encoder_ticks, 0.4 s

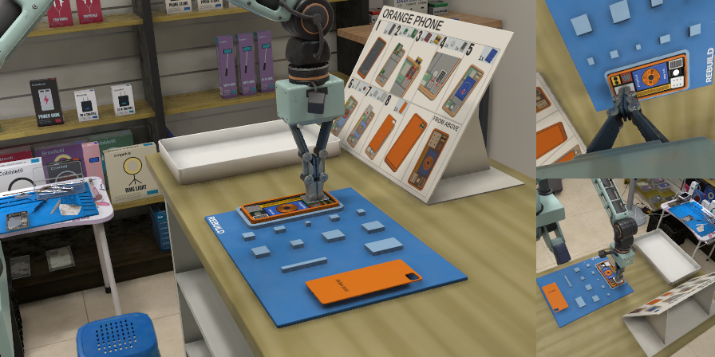R joints -40 50 -36 80 31 60 91, 589 178 34, 0 0 -100, -100 5 0, 0. Torso joints 334. Camera 150 -782 467, 33 87 -36, 93 -37 -7
1596,2615,1636,2953,2403,2736,3080,0,334

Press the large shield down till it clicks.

1605,2641,1646,2942,2411,2725,3078,0,334
